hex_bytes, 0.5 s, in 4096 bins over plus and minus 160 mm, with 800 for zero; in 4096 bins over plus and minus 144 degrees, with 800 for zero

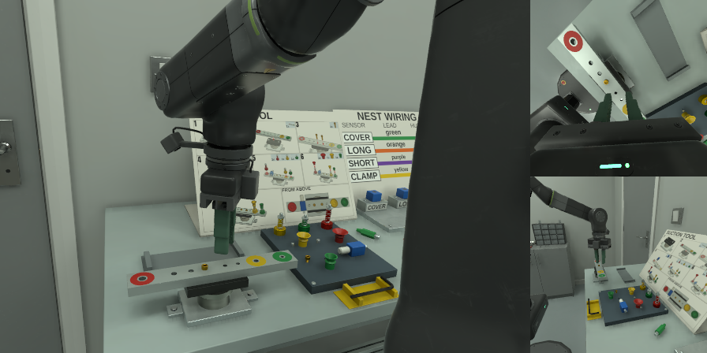R -44 256 491, 0 100 0, 14 0 99, 25. Base. Camera 364, 2 29 96, 100 -7 0

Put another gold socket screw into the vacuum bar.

4E0AA485C7FE8004B8C6A800800800
